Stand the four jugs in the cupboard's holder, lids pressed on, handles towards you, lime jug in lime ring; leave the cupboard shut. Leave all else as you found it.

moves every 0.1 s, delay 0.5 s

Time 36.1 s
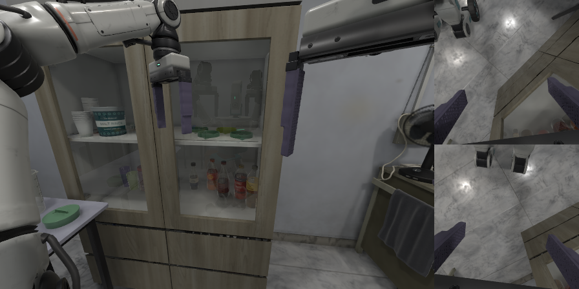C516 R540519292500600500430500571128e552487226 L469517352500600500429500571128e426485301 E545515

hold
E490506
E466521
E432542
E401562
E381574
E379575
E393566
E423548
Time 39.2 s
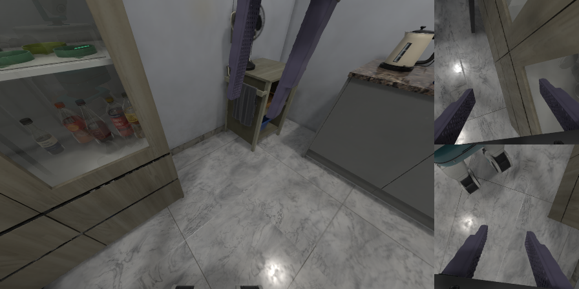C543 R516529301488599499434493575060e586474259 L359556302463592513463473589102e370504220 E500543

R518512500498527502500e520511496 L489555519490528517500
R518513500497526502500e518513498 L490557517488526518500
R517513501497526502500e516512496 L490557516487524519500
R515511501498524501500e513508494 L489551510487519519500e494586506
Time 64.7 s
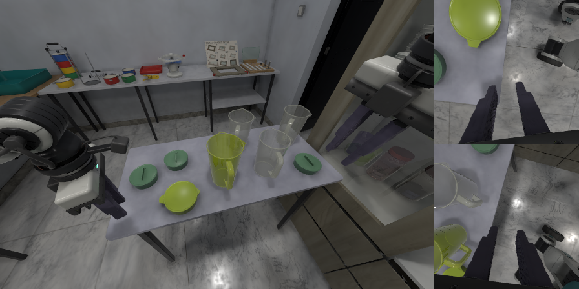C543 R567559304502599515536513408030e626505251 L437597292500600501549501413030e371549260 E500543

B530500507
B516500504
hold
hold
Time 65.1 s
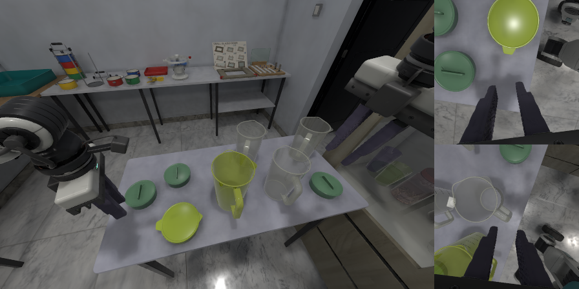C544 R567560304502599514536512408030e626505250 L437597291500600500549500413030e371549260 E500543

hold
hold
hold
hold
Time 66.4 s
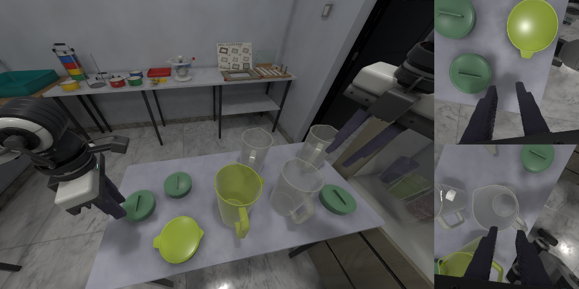C543 R571564306500599513554510416030e629512250 L437597292500600500549500413030e372549260 E500543

R540540512499479498500e504512493
R542538511498476498500e503514497
R544537509498472498500e503515497
R545536508498469498500
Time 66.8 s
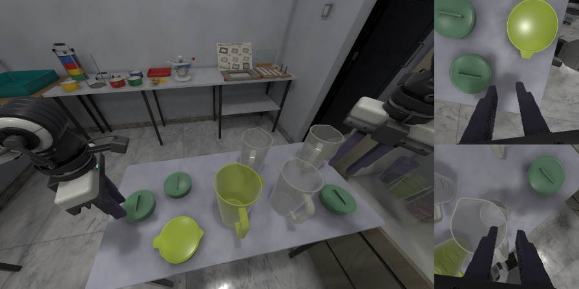C543 R587583312498600509578507438030e634524245 L437597291500600500549500413030e371549260 E500543

R542539506498469498500
R535541505498471497500
R524539503499478498500
R512533502500486499500
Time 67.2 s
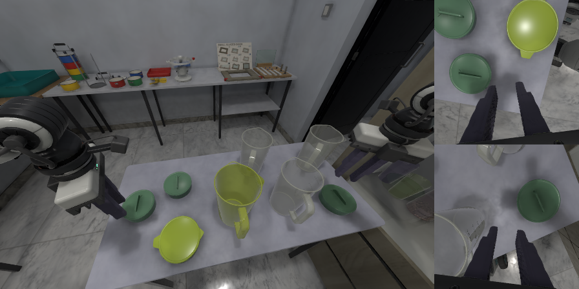C543 R605601317498600504594503467030e635530244 L437597292500600500549500413030e371549260 E500543

R504519501500494499500
hold
hold
hold
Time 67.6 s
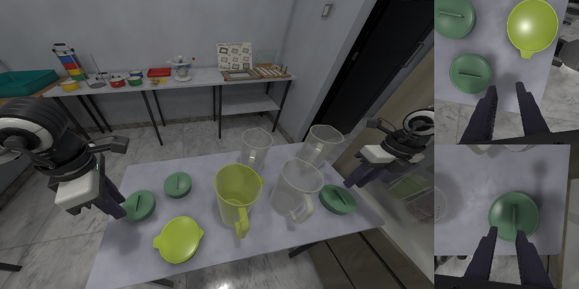C543 R622618319500600500599500511030e634533247 L437597291500600500549500413030e371549260 E500543

hold
hold
R498510501
R497521502
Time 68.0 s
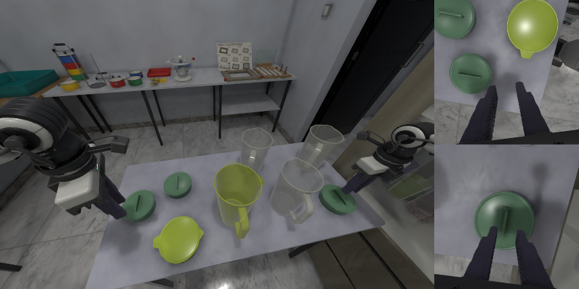C543 R624625319501600500598500519030e634534249 L437597291500600500549500413030e372549260 E500543

R497525502500501500500
R498523502
R499518501
R500513500
R500507500
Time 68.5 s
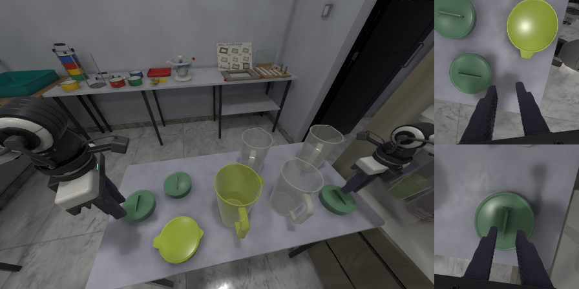C543 R624628319501600500598499519030e633535251 L437597292500600500549500413030e372549260 E500543

hold
hold
R500499500500500501470
hold
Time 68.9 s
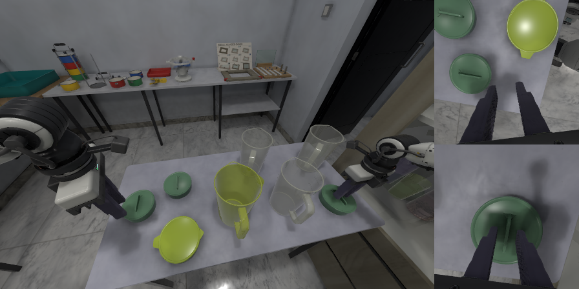C543 R623638320501600500598499518030e632537253 L437597291500600500549500413030e372549260 E500543

hold
hold
hold
hold
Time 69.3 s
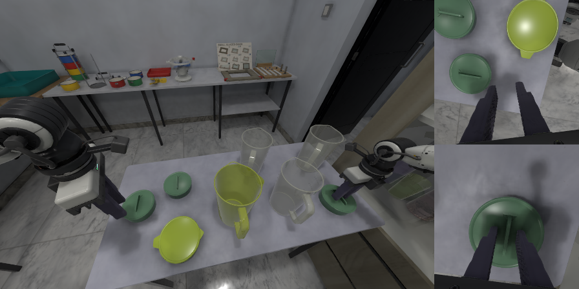C543 R623639320500600500598500518030e632537254 L437597292500600500549500413030e372549260 E500543

hold
hold
R500484500500505500500 L507504502500506500540
R499466501500510500500 L516508504500512500540
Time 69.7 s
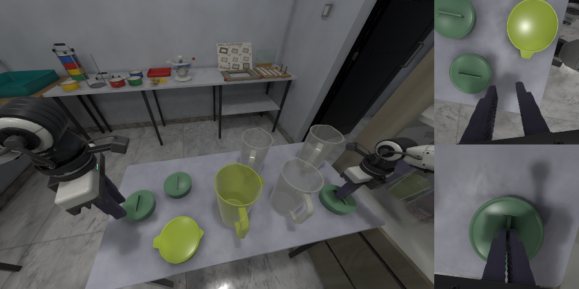C543 R623638320500600500598500518004e632537253 L437597292500600500549500413030e372549260 E500543

R498454504500516500500 L524511507500512500540e515504524
R499449505500520500500 L530514509500511500540e519504528
R502447505500522500500 L532515510500510500540e523509529
R504447505499522500500 L533516509500509500540e525513527
R508447504499520500500 L532517508501509500540e526513524
R512447504500517500500 L531518506501510499540e524513519
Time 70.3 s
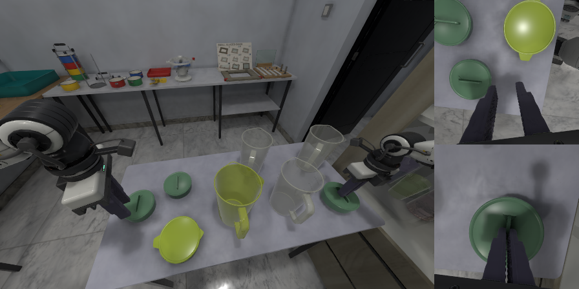C543 R623629320500600500600500508004e633534250 L442599293500600500538500408030e376551267 E500543

R515448502500515500500 L530521503500513499540e522513516
R516450501499513500500 L526523499500516499540
R514458501499511499500 L517521495501515500540
R511468500499508499500 L508516493501512500532
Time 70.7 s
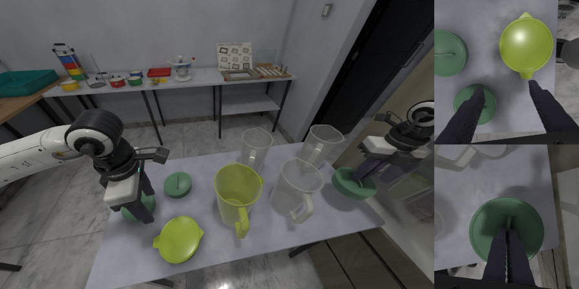C543 R624605323500600500597500475004e634529248 L456606297499600500524500403070e387556279 E500543

R506482500500504499500 L503508495500507499500
hold
R500500501500500500500 L500500500
L499500500500500500500
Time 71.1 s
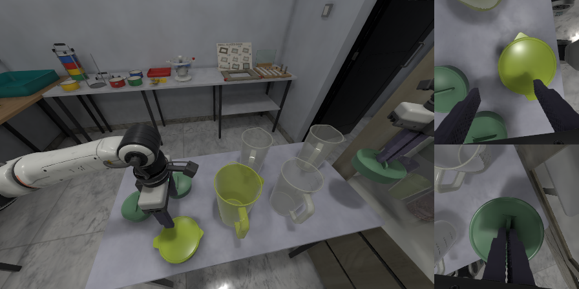C543 R631582323500600500589501454004e633524249 L468616297500600500503500400106e396561284 E500543

hold
hold
hold
B500500504
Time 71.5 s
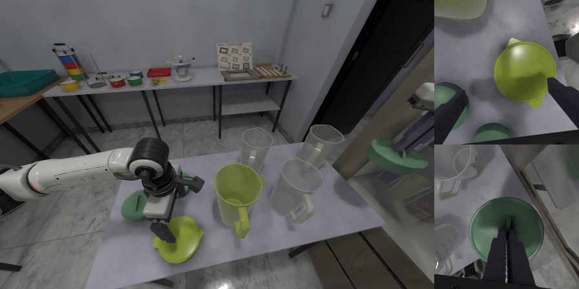C543 R633576323500600500586500449004e632523250 L469619296500600501494501400128e396562284 E500543

B500500516
R500500500 B500500533
R499500501 B500500548
L499500500 B501500559
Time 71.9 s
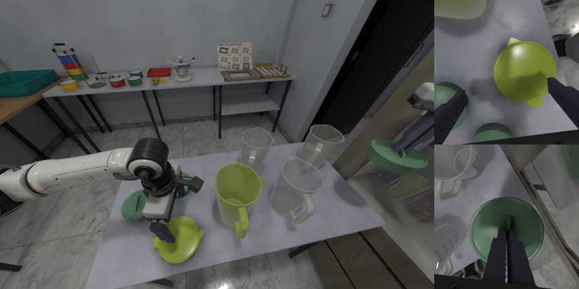C543 R633576324500600500586500449004e632523250 L469619296500600501494501400128e396562284 E500543

R499500501 B501500564
R499500501 B501500564
B500500559
B500500549
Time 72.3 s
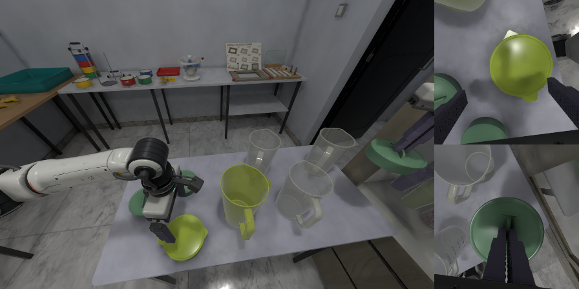C543 R633576324500600500586500449004e632523250 L469619296500600501494501400128e395562284 E500543

B500500534
R501500499 B501500517
R502500498 L501500500
hold
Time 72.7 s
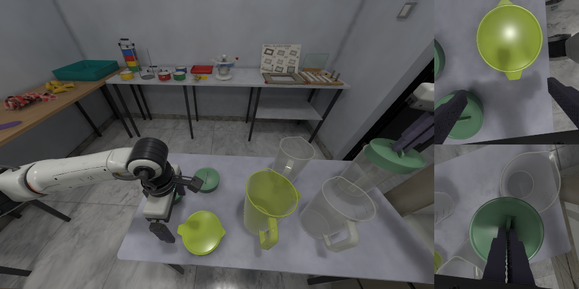C543 R632576324500600500586499449004e633523248 L469619296500600501494501400128e397562286 E500543

hold
hold
hold
hold
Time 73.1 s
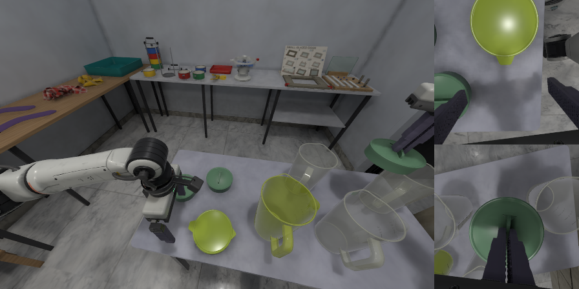C543 R633576323500600500586500449004e632523250 L469619296500600501494501400128e395562284 E500543

R513500499500503500500 L511500498500502500500
R528501497500508500500 L524501495500505500500
R545503495500519500500 L533508493500507500500
R553505494500527500500 L535517493500507500500
R544512496500525499500 L524524496500505499500
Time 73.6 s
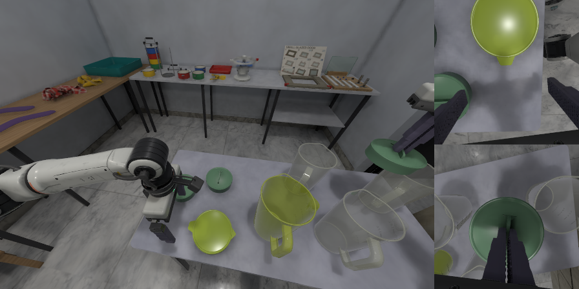C543 R633576323500600500586500449004e632523250 L469619296500600501494501400128e396562284 E500543

R529518498500518498500 L511526498
R513513499500510499500 L503517499
R504505499
hold
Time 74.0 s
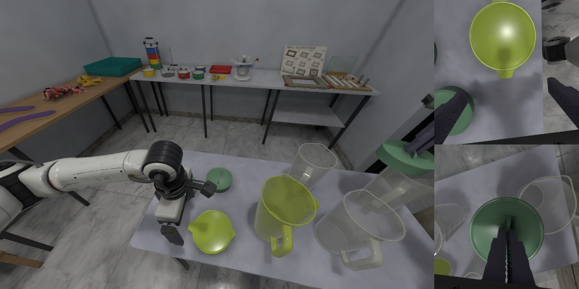C543 R650577321499600500570500428004e632524250 L482622293500600500485500401128e408566290 E500543

hold
R508501499 L499507501
R515504497 L499513502500501501500
R514507498 L499516502
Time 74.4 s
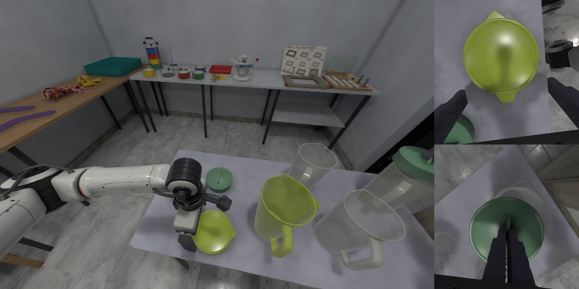C543 R658582321500600500556500417004e632526251 L485630292501600500483500401128e410569289 E500543

R509509499 L500516502
R504508499 L499516501
R501508499 L500515501
R500509500 L504512500
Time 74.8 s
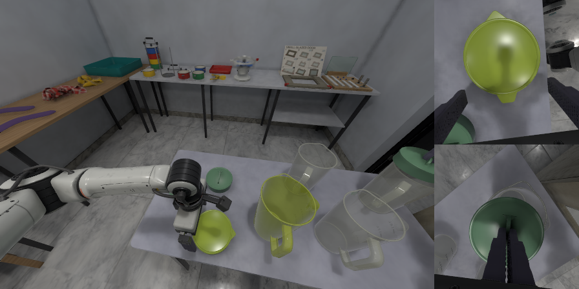C543 R661583320500600500556500417004e632526252 L485632293501600500483500401128e410570289 E500543

R500511500 L508508499
R500513500 L509504498
R500514500 L509501498
R500509500 L506500499
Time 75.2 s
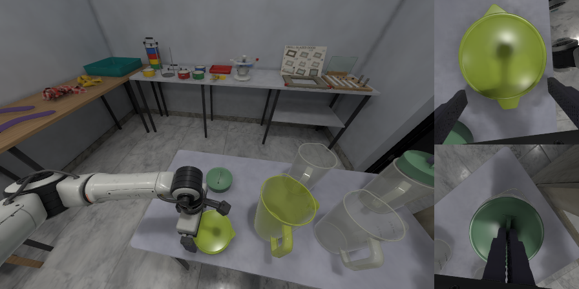C543 R664586320500600500556500417004e632527252 L484639293500600500483500402128e410573287 E500543

hold
hold
L500500500500500500490
L500500500500500500490
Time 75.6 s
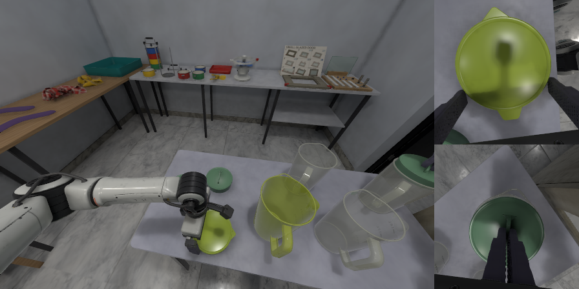C543 R664592320500600500556500417004e632529251 L488642293500600500483500402128e413575288 E500543

L500500500500500500460
L500500500500500500460
L500500500500500500490
L500500500500500500490
